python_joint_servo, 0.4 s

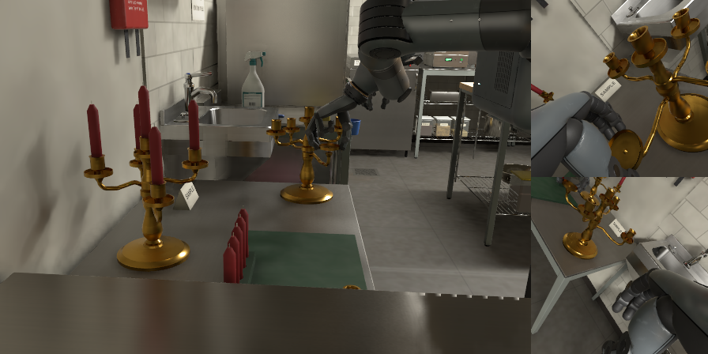R joints 97 142 -119 95 135 -59 -72, 266 -649 1025, 0 -1 -100, 91 42 -1, 38, tips 17 19 123, 26 74 125, 6 74 124, -13 40 66. L joints 92 12 -95 103 48 -78 111, 443 -207 989, 0 1 -100, -99 17 0, 50, tips 17 -12 123, 26 -79 124, 6 -79 125, -13 -42 57. Torso joints 726. Base. Camera 510 1035 1280, 8 -95 -30, -100 -8 1
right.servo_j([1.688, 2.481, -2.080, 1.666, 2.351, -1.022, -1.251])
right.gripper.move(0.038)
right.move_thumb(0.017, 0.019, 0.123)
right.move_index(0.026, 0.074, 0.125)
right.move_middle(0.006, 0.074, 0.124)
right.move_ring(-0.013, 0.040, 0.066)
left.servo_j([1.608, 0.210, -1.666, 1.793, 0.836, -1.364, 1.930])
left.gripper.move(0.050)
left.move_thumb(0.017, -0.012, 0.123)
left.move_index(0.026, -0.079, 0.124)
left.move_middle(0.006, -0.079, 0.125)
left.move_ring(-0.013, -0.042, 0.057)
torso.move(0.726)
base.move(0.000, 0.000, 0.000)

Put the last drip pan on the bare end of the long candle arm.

right.servo_j([1.689, 2.480, -2.081, 1.665, 2.352, -1.022, -1.251])
right.move_thumb(0.016, 0.019, 0.123)
right.move_ring(-0.013, 0.041, 0.066)
left.servo_j([1.595, 0.203, -1.680, 1.782, 0.821, -1.355, 1.935])
left.gripper.move(0.046)
left.move_thumb(0.017, -0.013, 0.123)
left.move_middle(0.006, -0.078, 0.125)
left.move_ring(-0.013, -0.041, 0.057)
